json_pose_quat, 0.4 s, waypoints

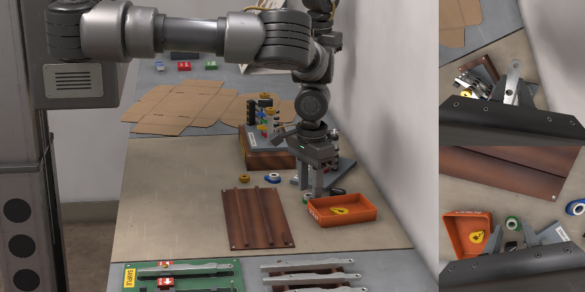R 538 -124 32, 0 0 -100, -46 89 0, 40. L 615 231 187, 0 0 -100, 81 -58 0, 23. Base. Camera 269 -1597 730, 4 93 -37, 100 -5 -2
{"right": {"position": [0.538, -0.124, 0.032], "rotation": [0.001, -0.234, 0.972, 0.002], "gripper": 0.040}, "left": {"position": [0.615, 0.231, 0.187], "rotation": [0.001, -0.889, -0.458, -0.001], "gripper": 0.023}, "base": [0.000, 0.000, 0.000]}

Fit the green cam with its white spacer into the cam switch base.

{"right": {"position": [0.538, -0.124, 0.014], "rotation": [0.000, -0.235, 0.972, 0.002]}, "left": {"rotation": [0.000, -0.889, -0.458, 0.000], "gripper": 0.013}}
